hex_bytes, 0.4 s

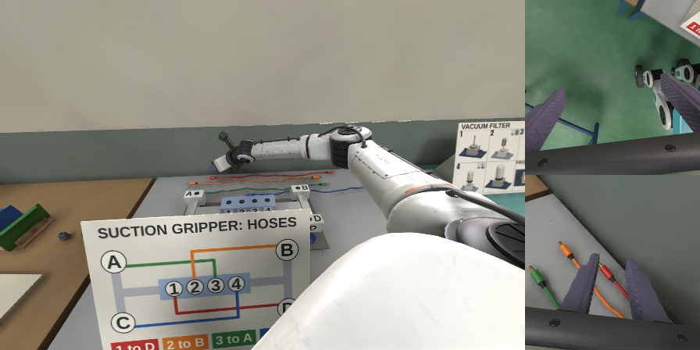R -209 437 634, -62 59 52, 64 0 76, 36. L -463 133 -145, 0 100 0, 75 0 66, 128. Base. Head -41 37. Camera 523, 0 61 80, 100 0 0

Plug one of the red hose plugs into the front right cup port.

7047F1A8B800800800B81800800800800800800000800800800800800
